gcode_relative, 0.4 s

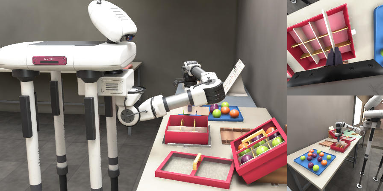R 495 350 976, 0 1 -100, 12 99 1, 2. Base. Camera 493 -1426 1481, -13 96 -24, 99 13 -1

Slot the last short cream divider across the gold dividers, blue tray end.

G91 G1 X-6.2 Y1.9 Z-19.6 A0.3 B0.3 C3.8 S0.3
